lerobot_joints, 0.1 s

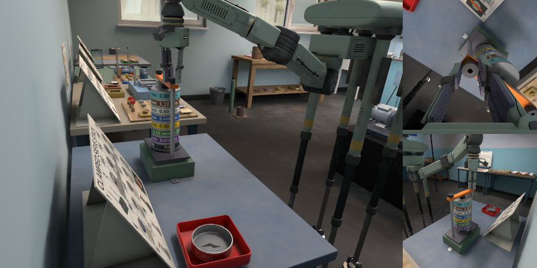R joints -27 112 81 46 -101 -111 119, 857 19 367, -1 0 -100, 62 -79 0, 26. Torso joints 617. Base. Camera 1114 874 525, -36 -86 -37, -93 37 5
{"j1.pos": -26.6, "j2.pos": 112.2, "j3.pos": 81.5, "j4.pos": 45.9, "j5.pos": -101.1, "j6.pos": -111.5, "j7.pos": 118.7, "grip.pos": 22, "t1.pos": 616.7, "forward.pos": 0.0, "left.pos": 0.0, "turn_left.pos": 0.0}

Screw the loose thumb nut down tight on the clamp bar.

{"j1.pos": -26.6, "j2.pos": 111.4, "j3.pos": 79.5, "j4.pos": 46.2, "j5.pos": -99.1, "j6.pos": -112.1, "j7.pos": 146.6, "grip.pos": 20, "t1.pos": 617.4, "forward.pos": 0.0, "left.pos": 0.0, "turn_left.pos": 0.0}
